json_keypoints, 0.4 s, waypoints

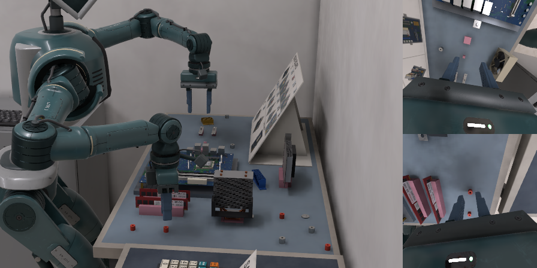R 268 -415 52, 1 0 -100, -3 -100 0, 27. L 445 112 139, 0 0 -100, -96 28 0, 48. Base. Camera 101 -1721 708, 18 93 -33, 98 -19 0
{"right": {"points": [267.3, -414.6, 172.4, 268.7, -391.2, 52.4, 267.2, -438.0, 52.4]}, "left": {"points": [444.5, 112.2, 259.5, 412.5, 121.4, 139.3, 477.5, 102.2, 139.6]}, "base": [0.0, 0.0, 0.000]}

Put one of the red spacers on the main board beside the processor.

{"right": {"points": [267.4, -414.4, 172.6, 268.8, -391.1, 52.6, 267.3, -437.9, 52.6]}, "left": {"points": [452.5, 189.0, 244.1, 420.7, 199.2, 123.9, 485.7, 180.0, 124.2]}, "base": [-0.1, -0.1, 0.000]}
